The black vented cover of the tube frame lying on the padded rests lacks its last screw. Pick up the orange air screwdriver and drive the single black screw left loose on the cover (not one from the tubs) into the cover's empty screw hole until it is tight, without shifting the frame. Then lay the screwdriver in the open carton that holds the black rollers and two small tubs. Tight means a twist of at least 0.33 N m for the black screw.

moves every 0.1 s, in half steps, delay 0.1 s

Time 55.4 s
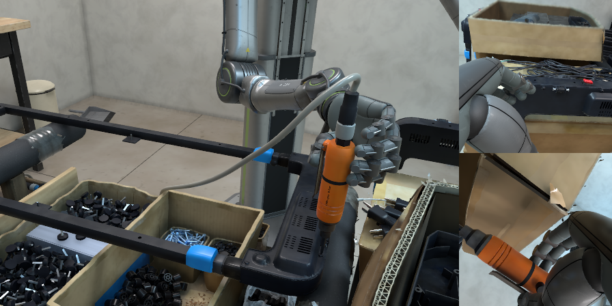C527 R537564364439498421579504439036t518528648i525582649m505582649r485582645l467580630e510577495 L672573435434575500511510599114t518513647i525376648m505376649r485375645l467377622e685556538

R484468507506506491500t502527492i500487497
R471458512511508484500t500527492m500493498
R455460521517510475500t498526493
R443468527523512468500
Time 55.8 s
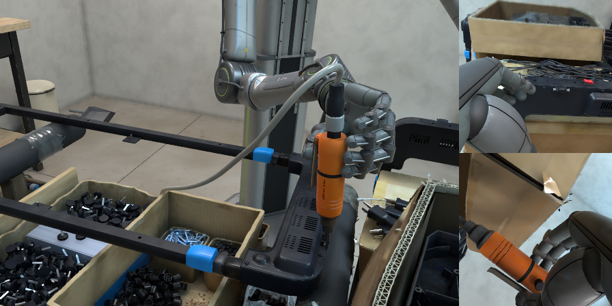C527 R534560365436506423577503436037t521529648i525584649m505583649r485581645l467580630e509577494 L672574434434575500511510599114t518513647i525376648m505376649r485375645l467377622e685556538

R437480528526514464500t497525493i499484496
R435486528526514464500t496525493
R435494528526514464500
R435498530526514464500
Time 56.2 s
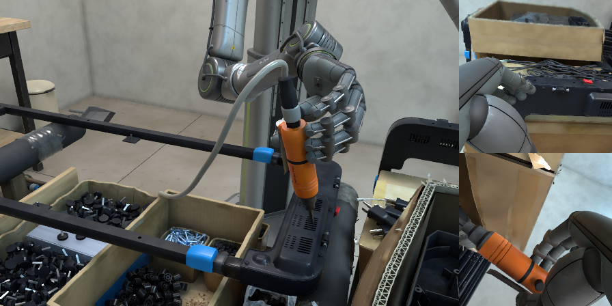C527 R523559370434531431572497431037t520528648i524584649m505583649r485581645l467580630e499574490 L672574435434575500511510599114t518513647i525376648m505376649r485375645l467377622e685556538

R432504531528516465500
R432510531528516465500
R434516534528514465500
R434524534526514462500
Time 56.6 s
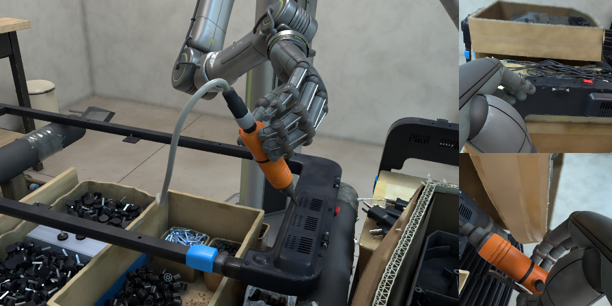C527 R512562375438555444565495424037t519528648i524584649m505583649r485581645l467580630e484569485 L671573435434575500511510599114t518513647i525376648m505376649r485375645l467377622e685556538

R436532536526514462500
R436540536528516463500
R438546536528514465500t496525493i500486497r501497499
R437550538528514465500
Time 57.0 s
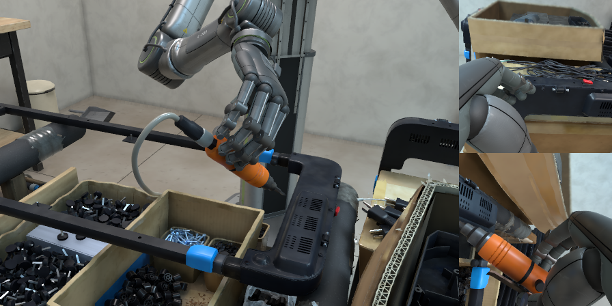C527 R501570382449576459557494418037t519528648i524584649m505583649r485581645l467580630e465562485 L671573435434575500511510599114t518513647i525376648m505376649r485375645l467377622e685556538

R437556538526514462500
R439562541526514462500
R440568543528514463500
R442574543528514465500
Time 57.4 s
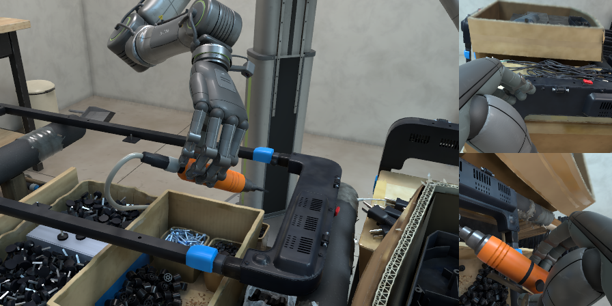C527 R490582389465591477549496413038t517528648i525583650m505583649r486582645l467580630e448553489 L671573435434575500511510599114t518513647i525376648m505376649r485375645l467377622e685556538

R449584539522512470500
R461592533517510477500
R476596526511508488500
R491596516
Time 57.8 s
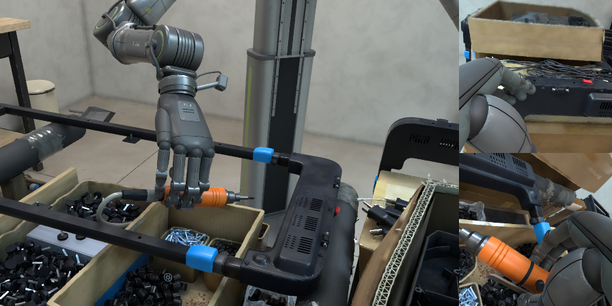C527 R482598396480598492542501409038t517528648i525583650m505583649r486583645l467580630e439549496 L671573435434576500511510599114t518513647i525376648m505376649r485375645l467377622e685556538

R500594512499502504500
R505588507496500507500
R505572507496500507500
R505556505497500505500
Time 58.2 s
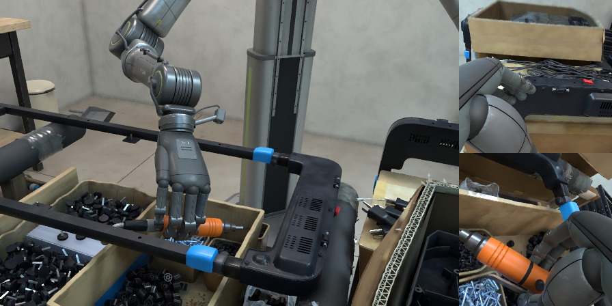C527 R482615397478597493541502409038t517528648i525583650m505583649r486583645l467580630e445557502 L671574434434576500511510599114t518513647i525376648m505376649r485375645l467377622e685555538

R503538505497500505500t500525493r500497499
R503526505
R503512505
R503506505
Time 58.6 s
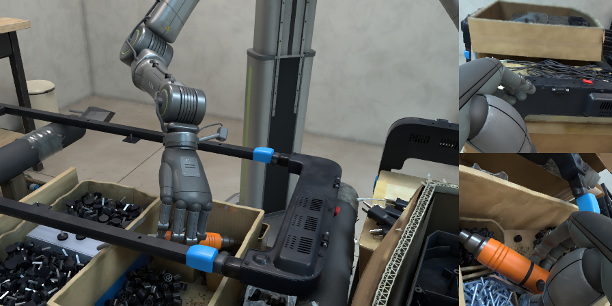C527 R482622397475596491540502409037t516528648i525583650m505583649r485584645l467580630e451562504 L671573435434576500511510599114t518513647i525376648m505376649r485375645l467377622e685555538

hold
hold
Rt503525493
hold
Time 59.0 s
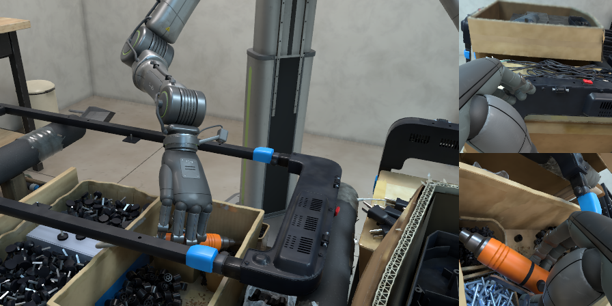C527 R482623397475596491540502409037t515528648i524583650m505584649r485584645l467580630e451563504 L671574435434576500511510599114t518513647i525376648m505376649r485375645l467377622e685556538

hold
hold
hold
hold
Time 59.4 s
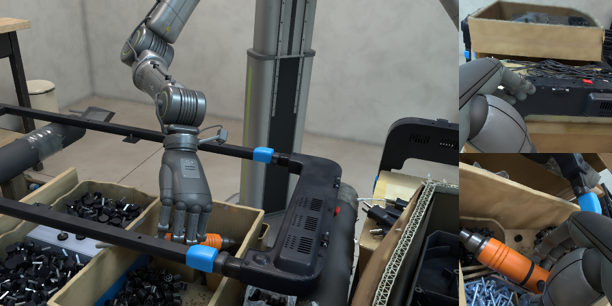C527 R482623397475596491540502409037t516528648i524583650m505584649r485584645l467580630e451563504 L671573435434576500511510599114t518513647i525376648m505376649r485375645l467377622e685555538

hold
R502494502500500500500t504525493
hold
hold
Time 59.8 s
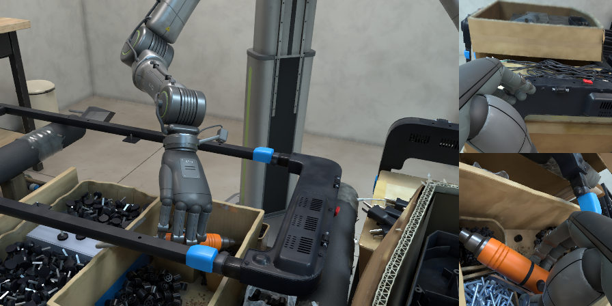C527 R482623397475596491541502409037t516528648i525583650m505583649r485584645l467580630e451563504 L671573435434576500511510599114t518513647i525376648m505376649r485375645l467377622e685555538

hold
R502494502
hold
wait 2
Rt505525493
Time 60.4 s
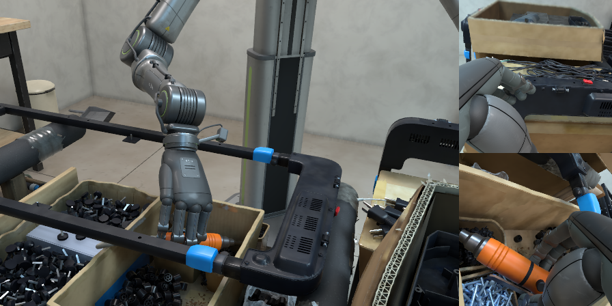C527 R482622397475596491541502409037t516528648i525583650m505583649r485584645l467580630e451562503 L671573435434576500511510599114t518513647i525376648m505376649r485375645l467377622e685555538

R502498502t502514497i500492498m500496498r500498500
Rt500501500i500499500m500499500r500499500
Rt499500500i500501500m500501500r500501500l500501500
Rt500501500
Rt500501500i500501500m500501500r500502500l500502500
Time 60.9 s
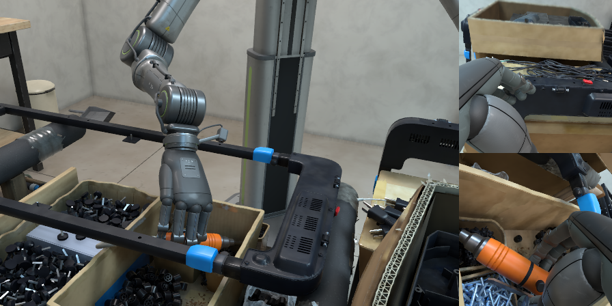C527 R482623397475596491541502409041t516525649i525584650m505584650r485584646l467580630e451562503 L671573435434576500511510599114t518513647i525376648m505376649r485375645l467377622e685555538

Rt501500500i500501500m500501500l500502500
Rt501497500i500504500m500504500r500504500l500505500
Rt502494499i500507499m500507499r500506499l500510500
Ri500505499l500511500
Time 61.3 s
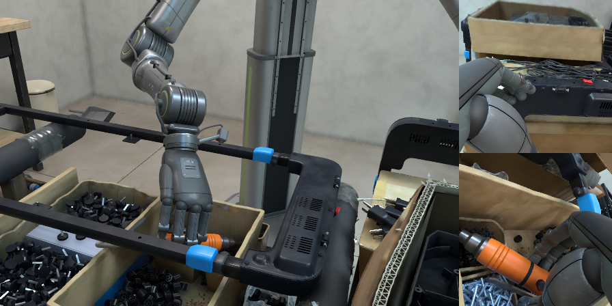C527 R482623397475596491541502409044t516524649i525586650m505587650r485587646l467583630e451562503 L671573435434576500511510599114t518513647i525376648m505376649r485375645l467377622e685555538

Rt501498500i500502500m500502500
hold
Rm500498500r500499500l501501500
R499490504t500497500i500503500m500503500r500503500l501504500
